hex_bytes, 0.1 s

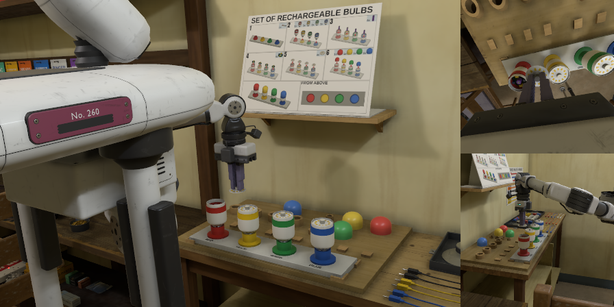R -6 394 1254, 1 100 0, 81 0 -59, 11. Base. Camera 1378, -2 23 97, 100 6 0

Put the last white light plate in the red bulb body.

799734844800800800EBE800800800
